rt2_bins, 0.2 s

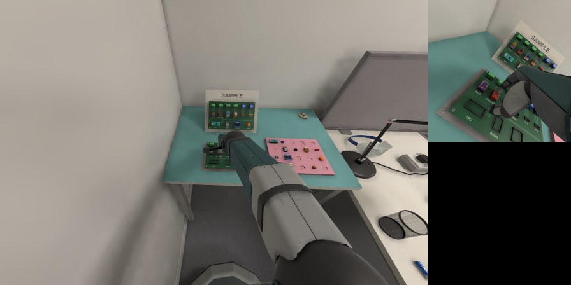R 23 659 52, -13 2 -99, 15 99 0, 21, tips 15 22 124, 15 72 125, 6 43 74. Base. Head 83 49. Camera -51 250 605, 7 65 -76, 99 -11 0

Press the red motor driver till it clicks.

0 128 128 125 128 128 128 200 128 128 128 128 128 128 128 128 128 128 128 128 128 128
